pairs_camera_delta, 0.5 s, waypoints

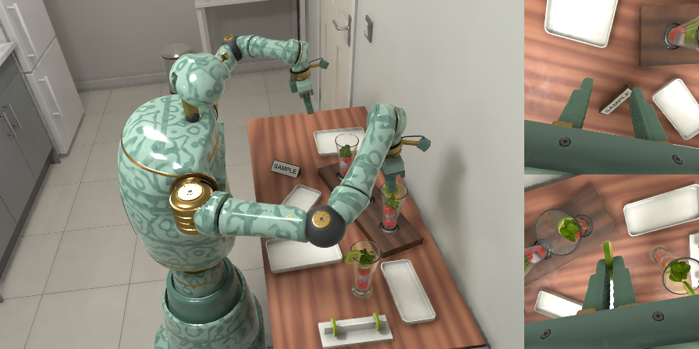R 334 31 1190, 23 74 64, 8 64 -77, 6. L 162 -237 1589, 26 73 63, 8 63 -77, 43. Base. Camera 1083, -8 -77 -64

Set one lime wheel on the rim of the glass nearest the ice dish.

R: position x=-5 y=-20 z=+73 rotation rx=-0.8 ry=-11.3 rz=-11.7 grip=+1 | L: position x=+0 y=+0 z=+0 | base forward=+0 left=+0 turn_left=+0.0
